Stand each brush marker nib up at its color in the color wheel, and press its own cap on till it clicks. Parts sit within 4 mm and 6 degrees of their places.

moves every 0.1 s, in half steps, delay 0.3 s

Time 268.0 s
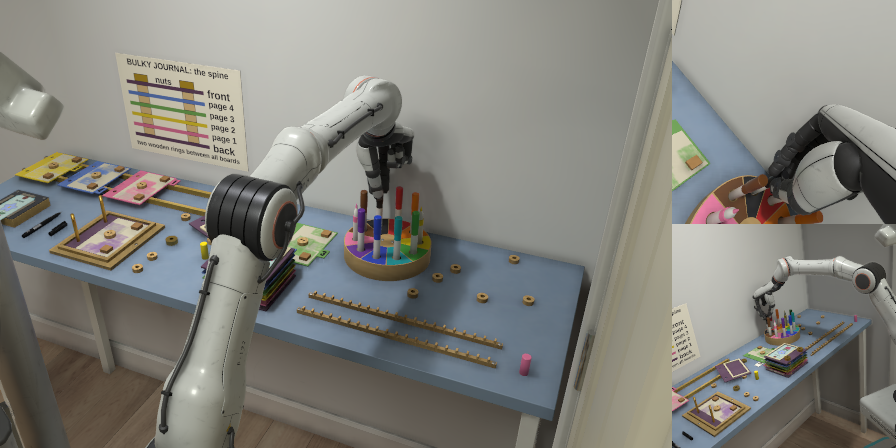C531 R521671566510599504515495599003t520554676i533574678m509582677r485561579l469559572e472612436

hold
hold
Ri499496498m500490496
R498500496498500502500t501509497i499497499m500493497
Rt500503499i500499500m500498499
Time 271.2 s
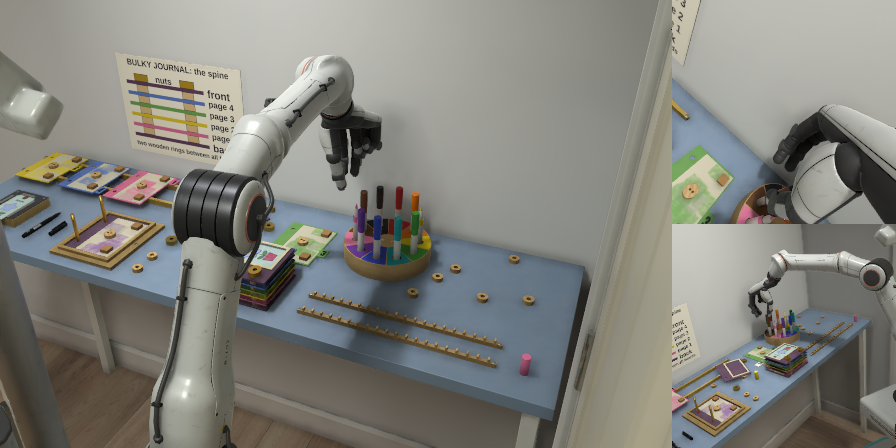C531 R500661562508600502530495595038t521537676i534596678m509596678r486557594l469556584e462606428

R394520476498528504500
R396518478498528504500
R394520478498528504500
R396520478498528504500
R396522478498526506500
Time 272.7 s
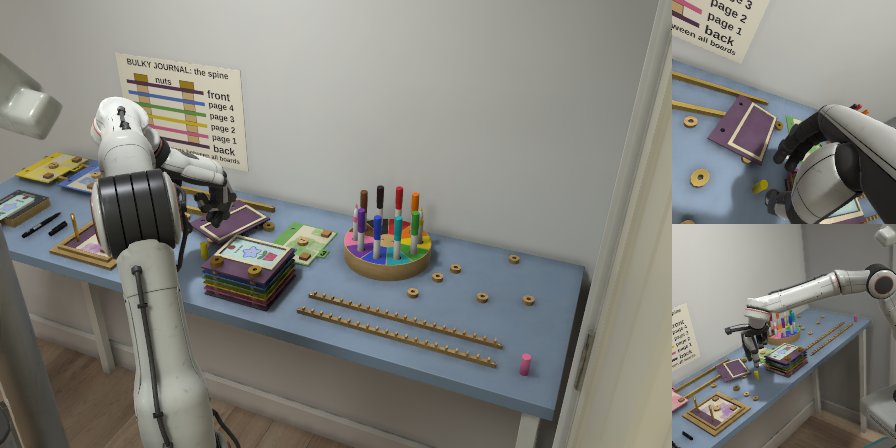C531 R427681548501600500581499559038t521537676i534596678m509596678r486557594l469556584e438605426

R500510500t500504500i500495500m500496500
R500522500
R500536500i500495500m500496500
R500540500t500503500i500495500m500496500
R500542498502500502500t500503500i500495500m500496500
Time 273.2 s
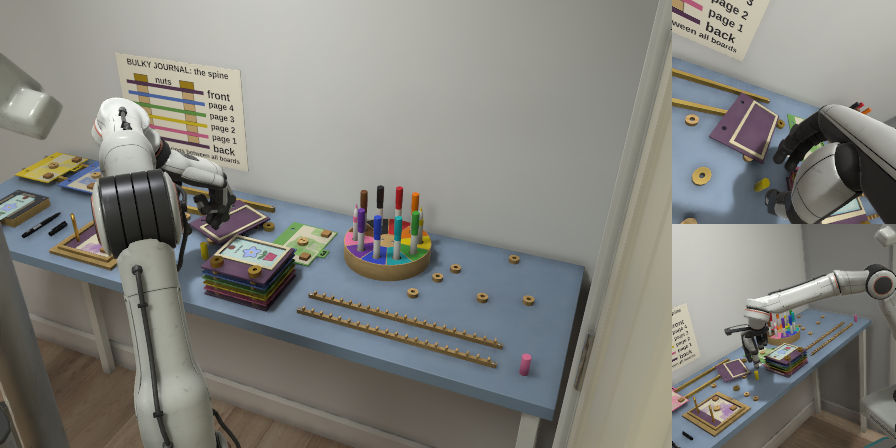C531 R427682548500600499581500559037t521537676i534595678m509595678r486557594l469556584e438606427

R502536498t500503500i500495500m500496500
R502524498t500503500i500494500m500496500
R500514498t500503500i500495500m500496500
R500506498t500503500i500494500m500496500
Rt500504500i500494499m500496500
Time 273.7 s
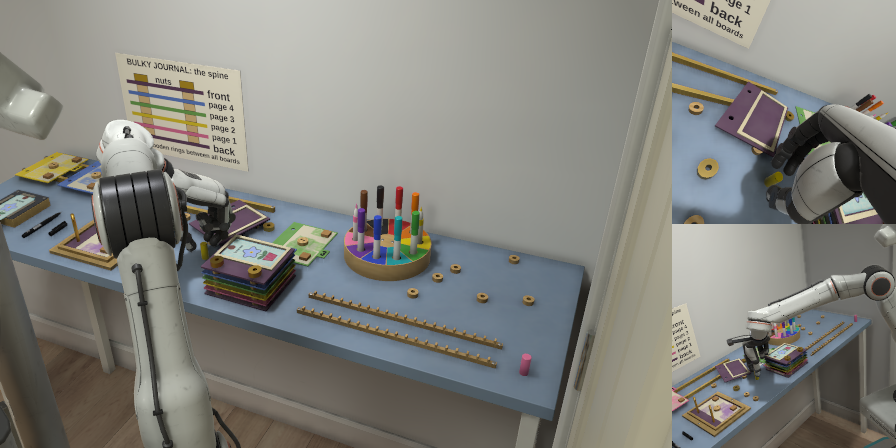C531 R427692548499600500581501559024t522543676i534587678m509589678r486557594l469556584e437606429

Ri500494499m500496500
Rt499504500i500495500m500496500
Rt499504500i500496500m500496500
Rt500504500i500497500m500496500
Rt500502500i500499500m500499500
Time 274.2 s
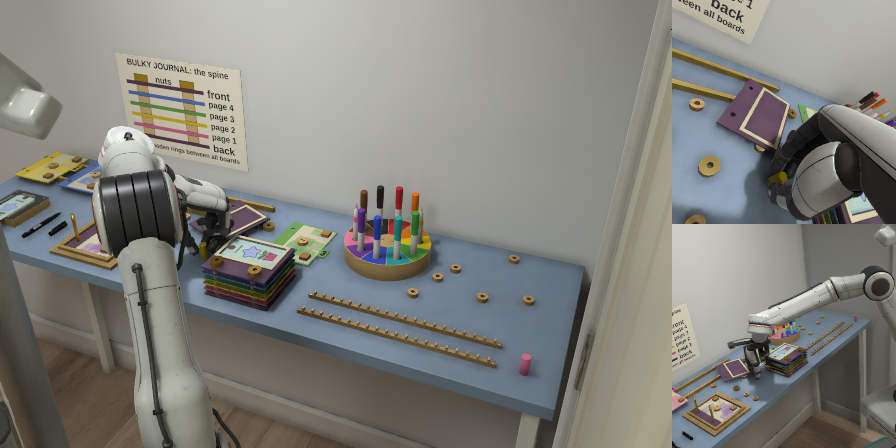C531 R427695548499600500581501559011t522548676i534578678m509582678r486557594l469556584e437607429

Rt501507498i499497499m500498498r500500498l501500498
Rt501513496i498495498m500495497r500500496l501501496
Rt501514495i498494497m500494497r500500496
Rt501514495i498493497m500492497r500500496l501501496
Rt501513496r500500496l501501497
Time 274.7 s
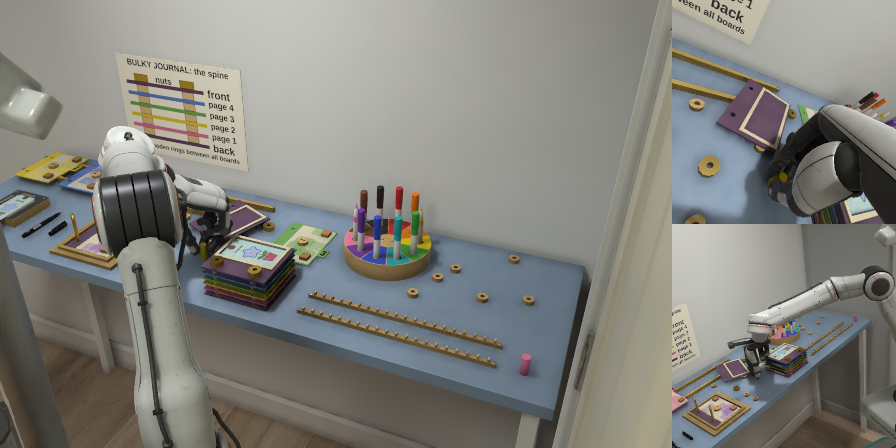C531 R427695548499600500581501559006t521550677i534575678m509580678r486557593l469556584e437607429

Rr500501496l501501497
R502488498r500501496l500501497
R502476498
R506454498r500501496l500501497
R516438500500502500500
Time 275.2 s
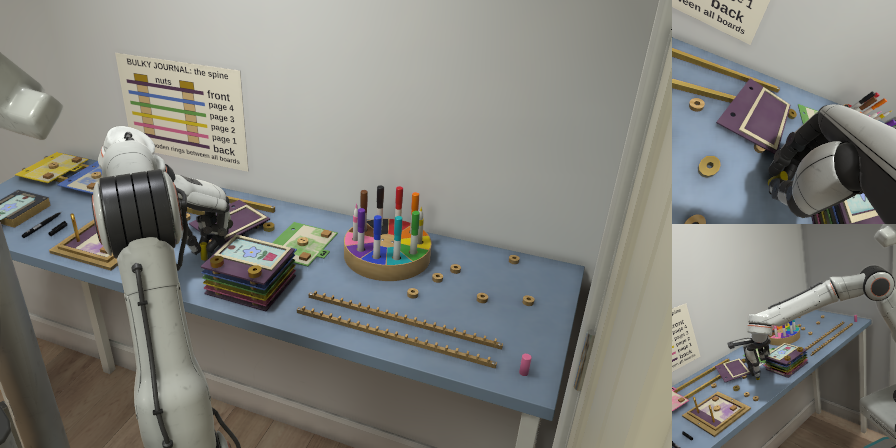C531 R427695548499600500581501559004t522552676i533574677m509580678r486557587l470558578e437607429

R534424500500504500500r500501497l500501497
R554420500500504498500r499501497
R574428498500504498500
R586444498500506500500t500513496i499494498r499502499
R596458498500506500500
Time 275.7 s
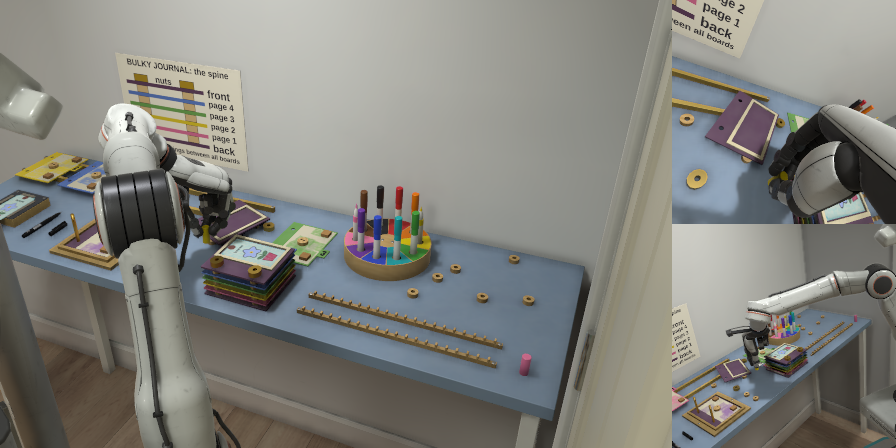C531 R430682548499600500581500558004t522552676i533574677m509579678r486559582l469559574e439605427

R598468498500506498500
R602472498500506498500
R602474498500508498500
R602476498500508496500
R602476498502508496500
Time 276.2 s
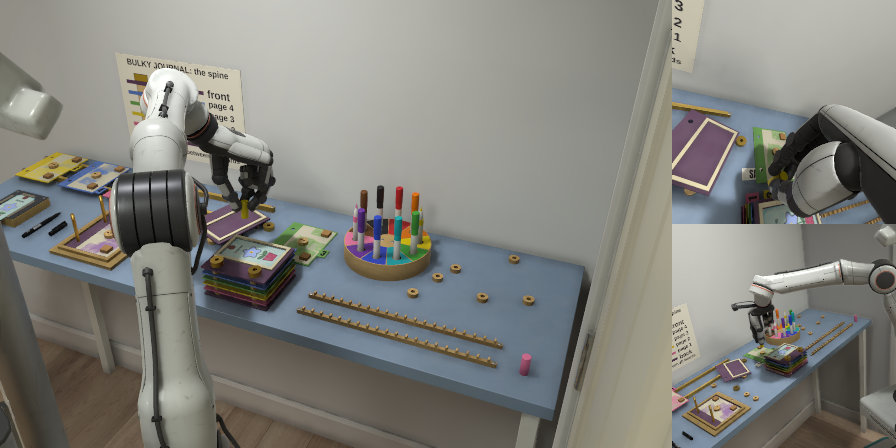C531 R453668548500600500584500554004t522552676i534574678m509579678r485560580l469560573e445603423

R602474498502508498500
R602474498500506498500
R602476498500506496500
R600476498502508496500
R602474498502508496500
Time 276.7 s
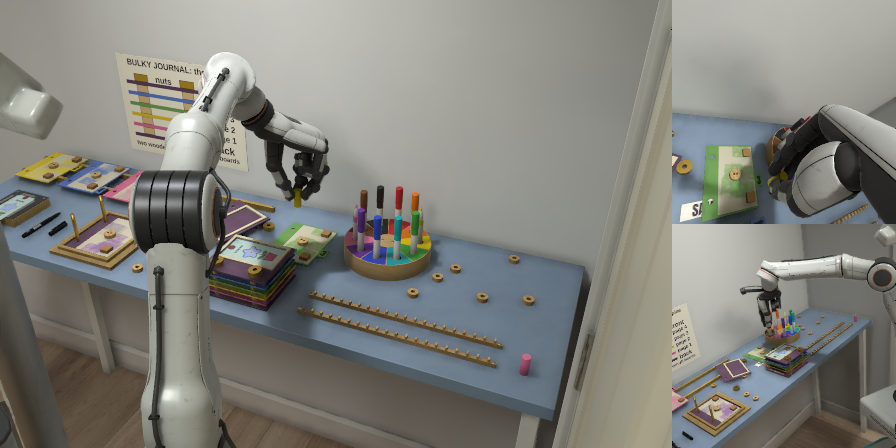C531 R481661548501600500588499548004t522552676i534574677m509579678r485560580l469560573e452603424

R602474498502506498500
R602474498502506498500
R602476496500506498500
R602482496500506496500
R600494498502506496500
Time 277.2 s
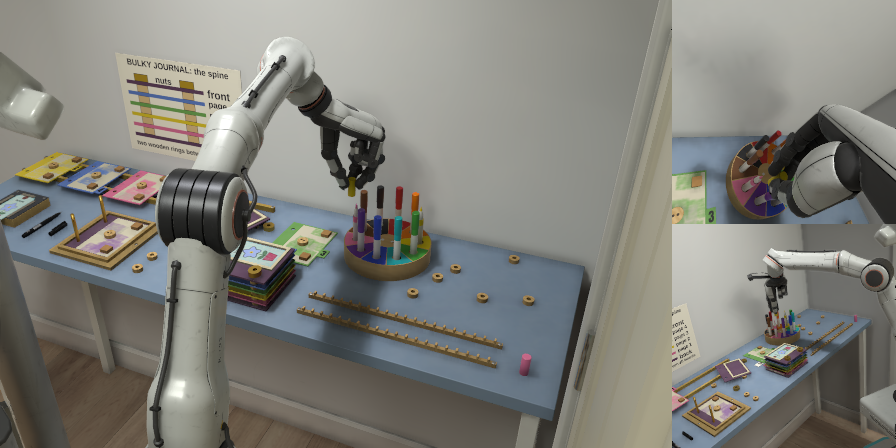C531 R509655549502600500590498543004t522552676i534574677m509579678r485560580l469560573e459606429

R588518498502506498500
R574538498502504498500
R544542498
R514534496502502498500
R500518496
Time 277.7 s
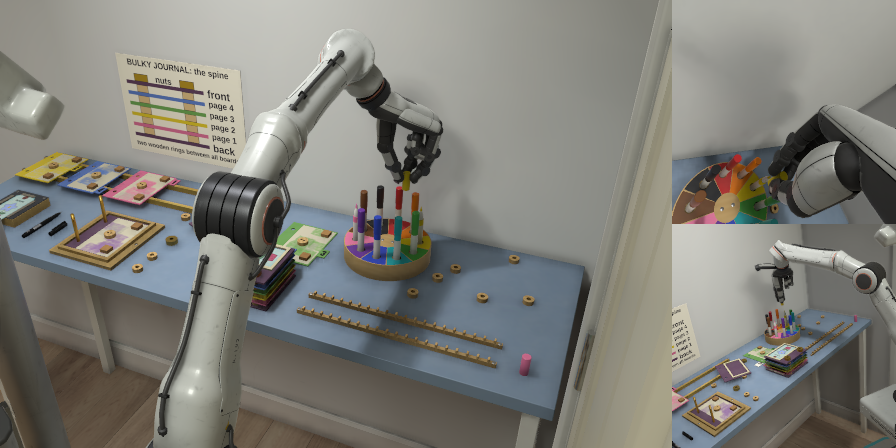C531 R536653548502600500592498538004t522552676i534574677m509579678r485560580l469560573e469611436

hold
hold
hold
hold
R500500500m499491496r500501499
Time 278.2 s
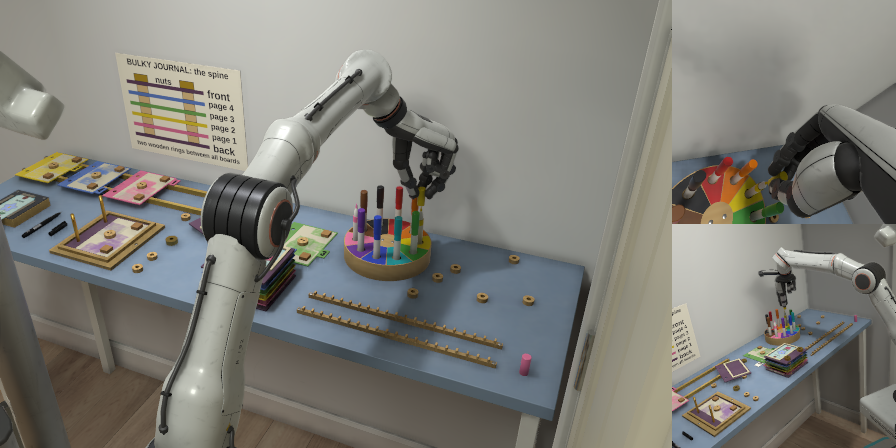C531 R542661548503600500593497537004t522552676i534574677m509579678r485560580l469560573e470612436

R500504504500500498500
R500508502
R500510500
R500510496
R500508496
R500508496
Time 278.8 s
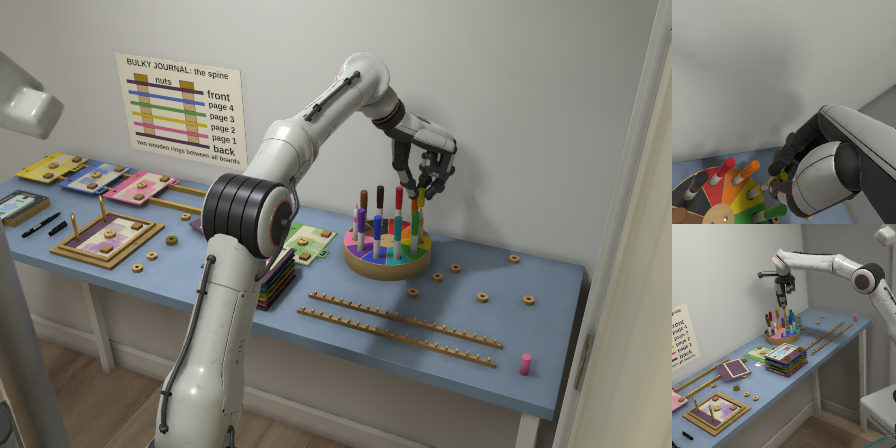C531 R542663549504600500593496537003t522552676i534573677m509579678r486561580l469560572e470612437

R500510498
R500510498
R500508498
R500508496
R500508496
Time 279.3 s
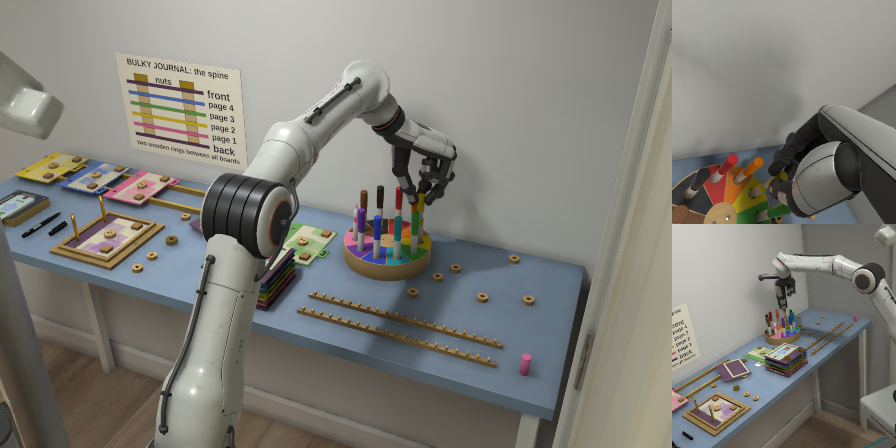C531 R542666549504600500593496537003t522552676i534573677m509579678r486561580l469560572e470612436

R500510496
R500508498
R500508498
R498510498t499513496i499496499
R498510496
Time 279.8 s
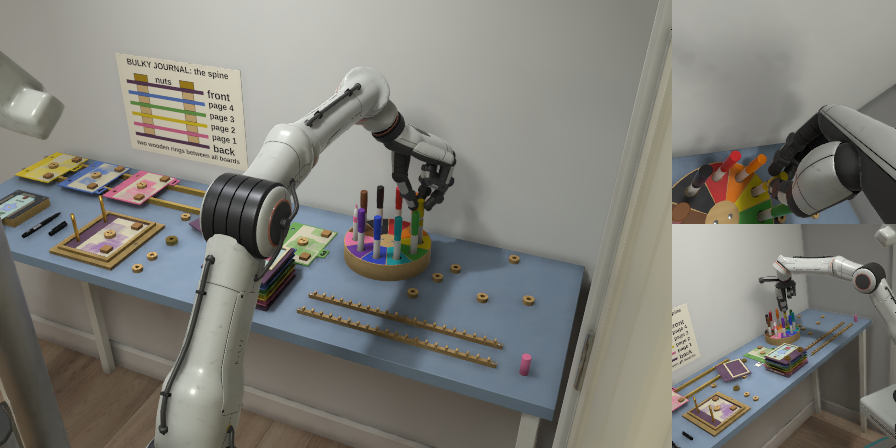C531 R542669549504600500593496537003t522552676i534573677m509579678r486561580l469560572e470612436

R500510496
R500514496
R500516498
R498516498
hold
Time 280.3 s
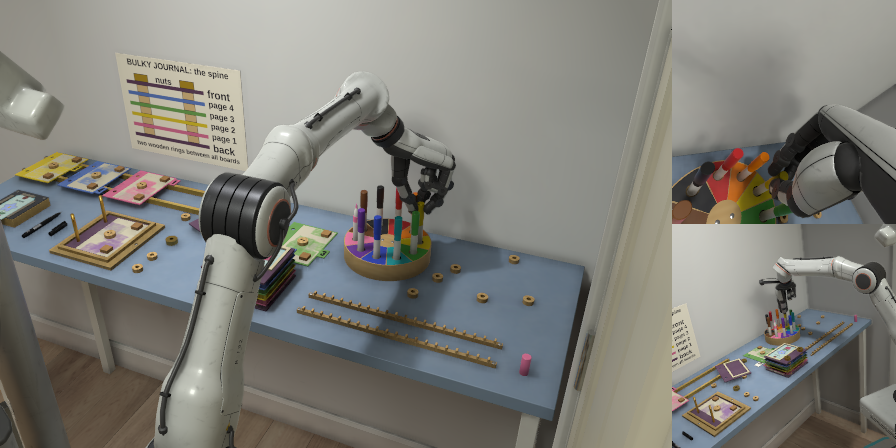C531 R542671549505600501593495537003t522552676i534573678m508579677r486561580l469560572e470611436

R500498498500500500500
hold
hold
hold
hold
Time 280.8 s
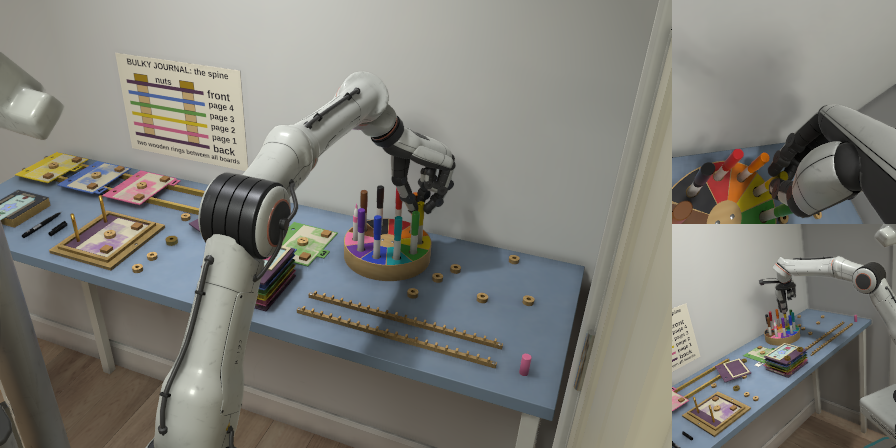C531 R542670549505600501593495537003t522552676i534573678m508579678r486561580l469560572e470611436

hold
R498500496500500502500t500508498i499497499m500494497
R498498496t500502500i500499500m500499500
R500498496t500499500i500501500m500501500
R500498496t500499500i500502500m500501500
Rt500498500i500502500m500502500
Rt500498500i500503500m500503500
Rt500493500i501513501m500507500r500499502l500499502
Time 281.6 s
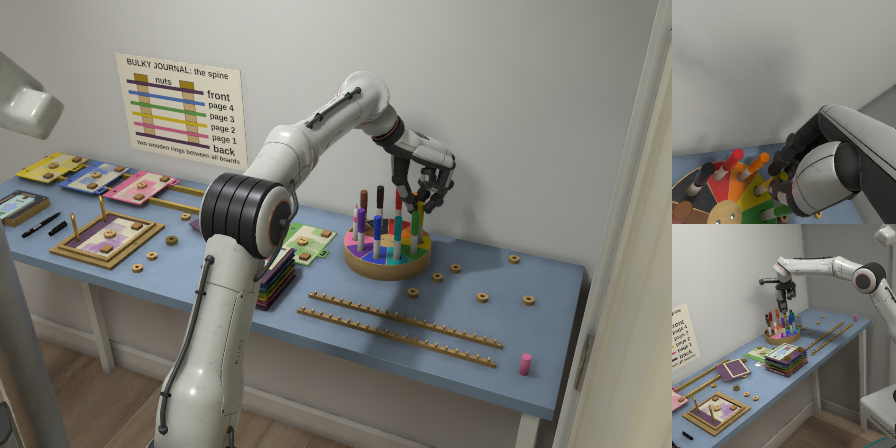C531 R542670549504600501593496537005t522551676i534574678m508580678r486561580l469560572e470612436

Rt500488500i500520500m500514500r500499505l501497507
Rt500487500i499520499m500515500r500498505l500498505
Rt500493500i499511499m500509500r500498509l501498507
R500490496i499503500l501499506
R500480496m500499500r500501505
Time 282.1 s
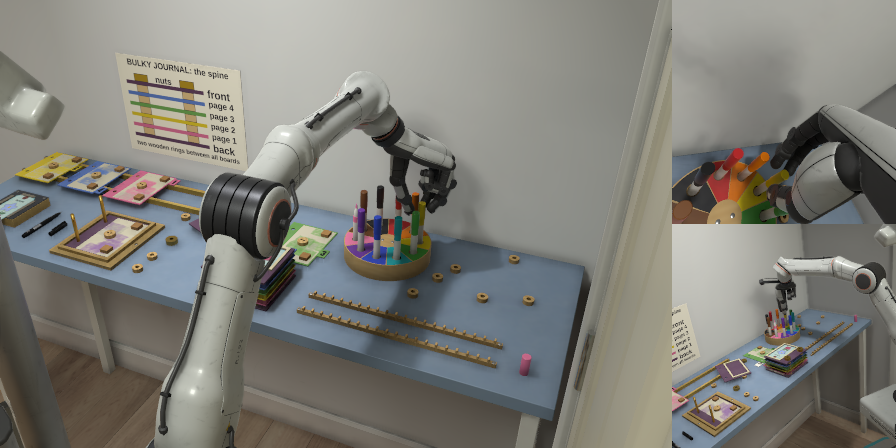C531 R542671549504600501593496537028t522541676i535590678m509591678r486560583l469557577e470611436

R504464490500504500500r500500503
R508446482500508500500l501500502
R518448456500516500500r500499502
R530470422500526502500r500499502
R538494404500532502500
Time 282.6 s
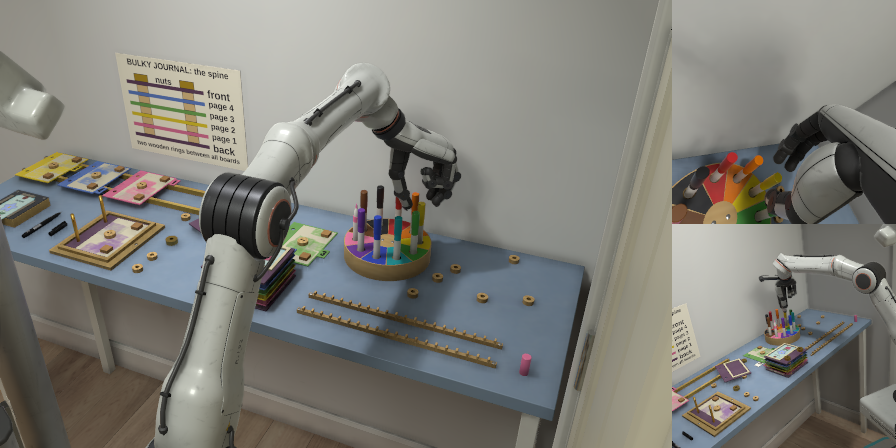C531 R542665548504600501594496535039t522537676i533596678m508596678r486559592l469556583e470611436

R538508402500536502500
R536516406500538502500
R536518410498538502500
R534518414498538502500
R532518418498538500500
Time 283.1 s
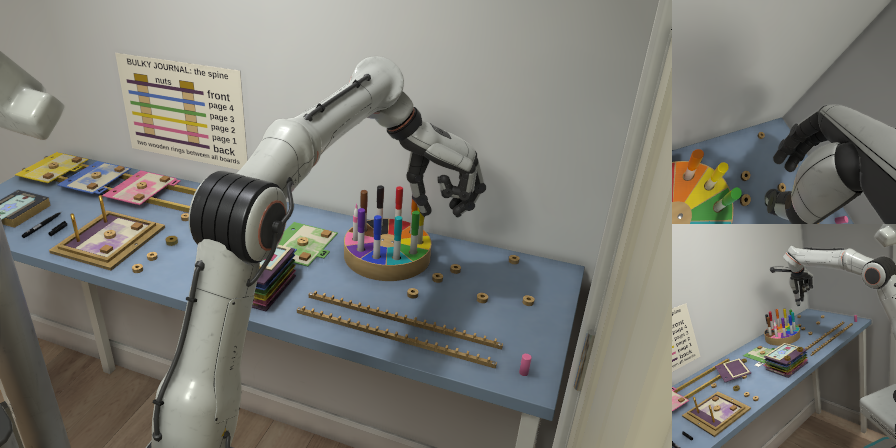C531 R551661527503600501600497509038t522537676i533596678m509596678r486557594l470556585e469607427

R532518418498540500500
R532518418496540502500
R532518418496538502500
R532520418498538502500
R532518416498538502500
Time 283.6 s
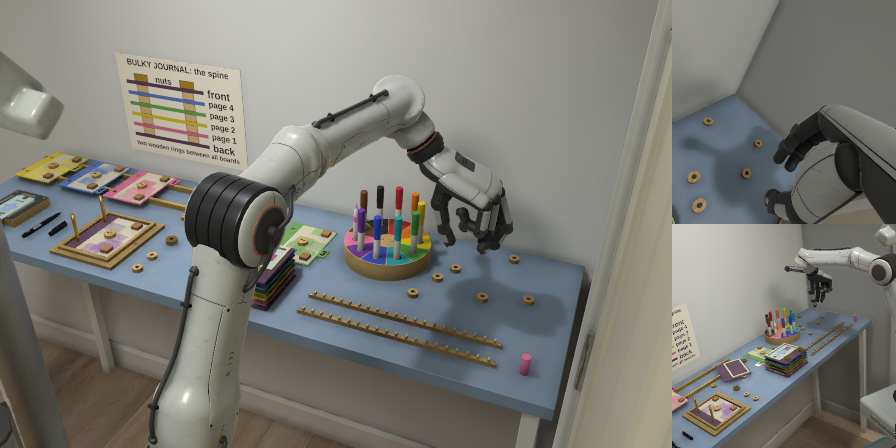C531 R560666505502600501596498473038t522537676i533596678m509596678r486557594l470556585e469604421

R534518414498538502500
R534522412498538502500
R536524408498538500500
R538528406498536500500
R536534408498534502500
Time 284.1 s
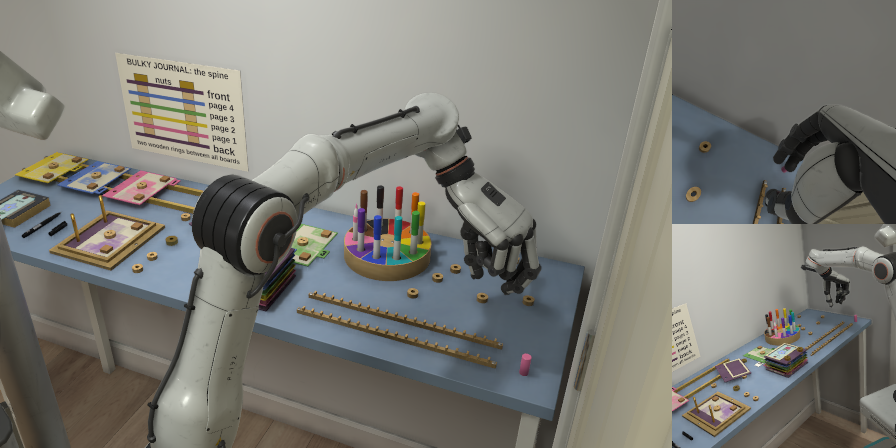C531 R569671483500600501581500442038t522537676i533596678m509596678r486557594l470556585e472604418

R528536426498526502500
R516536454498516500500
R506526478498508500500
hold
hold
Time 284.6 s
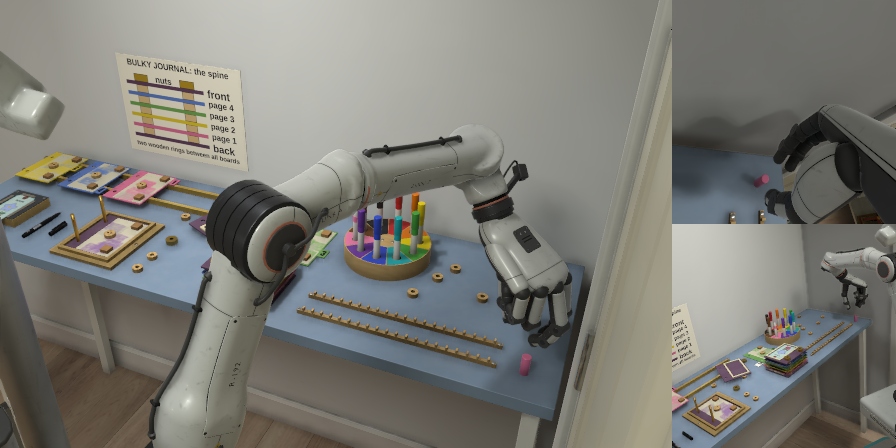C531 R577679461499600501561501421038t522537676i533596678m509596678r486557594l470556585e477604415

R498498500498500500500
hold
hold
R502510500t500504500i500495500m500495500
R506524500500500498500
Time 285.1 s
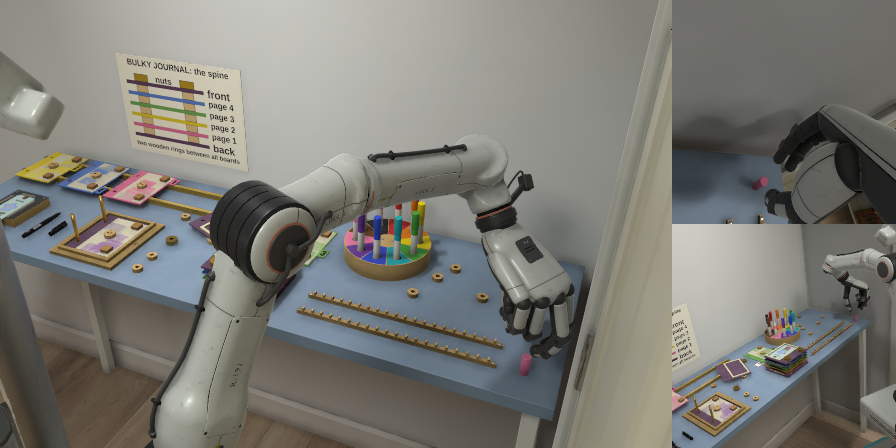C531 R578682460499600500559501419038t522537676i533596678m509596678r486557594l470556585e478605415

R506534500
R502536500t500503500i500495500m500495500
R500536500t500503500
R498532500t500503500i500495500m500495500
R498520500t499503500i500495500m500495500
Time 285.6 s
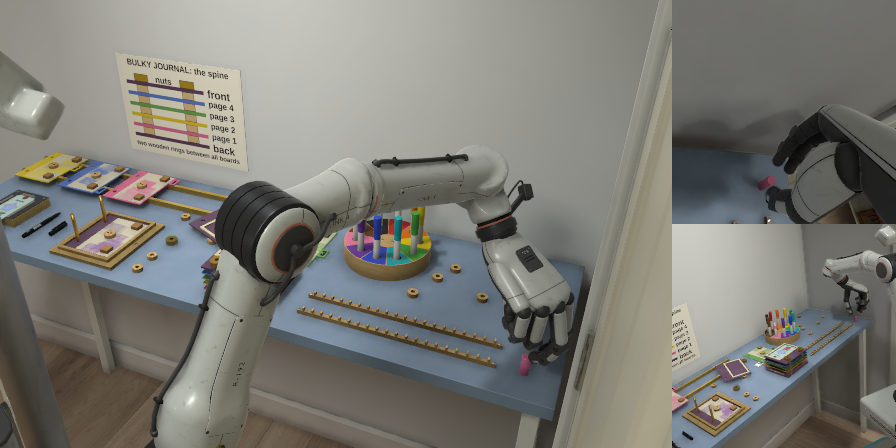C531 R579687460500600500559500419030t522540676i533591678m508591678r486557594l470556585e479605416

R498512498t499504500i500495500m500495500
Ri500495500m500495500
R500500498t500504500i500495500m500495500
Rt500504500i500495500m500495500
Rt500504500i500495500m500495500
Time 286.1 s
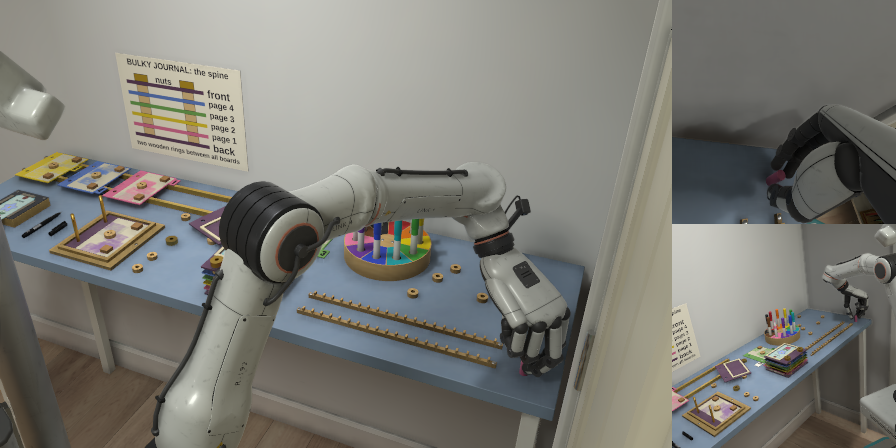C531 R579694461500600500559500419017t521545676i533584678m508583678r486557594l470556585e480606417

Rt500504500i500494500m500495500
Rt500499500i500499500m500495500
Rt501506498i499497498m500498498r500500499l500500499
Rt501512496i499496497m500497497r500500496l500500496
Rt501515496i499495498m500497497l501500496
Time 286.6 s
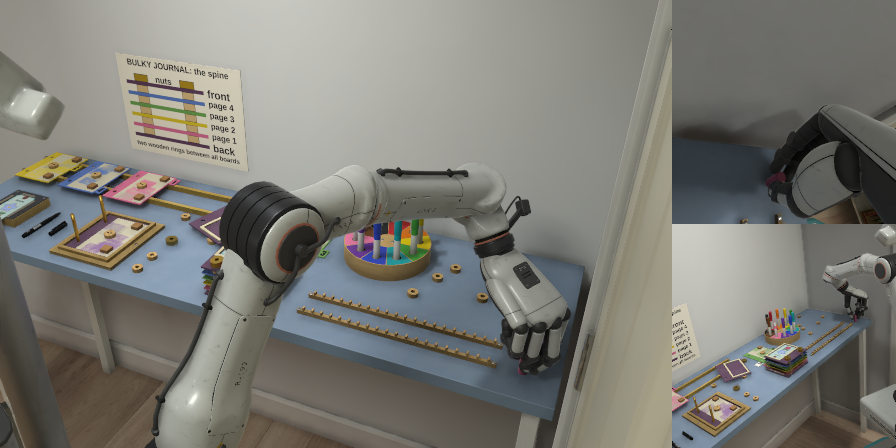C531 R579694461500600500559500419007t521549677i534577679m509577679r486557594l470556585e480606417

Rt501510497i499496499m500497498r500500496l501501496
Ri499495499m500496498r500500496l501501496
Rm500495498r500500496
R498496498i499494498r500501496l500501497
R498488498r500501496l500501497
